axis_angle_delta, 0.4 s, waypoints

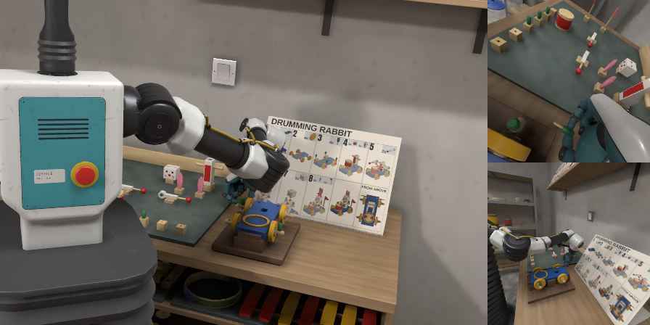R 371 -555 33, -23 -5 -97, 65 73 -20, 2, tips 18 34 106, 18 57 108, 6 45 64, -10 41 58, -22 41 52. Base. Camera -1039 92 690, 86 -40 -32, -39 -92 9

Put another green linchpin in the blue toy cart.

position: -1.1 -0.7 3.7; rotation: -0.87 0.49 -0.09 27.0; gripper: 0.0; thumb: 0.0 0.3 -0.1; index: 0.1 -0.3 -0.1; middle: 0.0 0.0 0.0; ring: 0.0 0.0 0.0; little: 0.0 0.0 0.0
base: 0.0 0.0 0.0
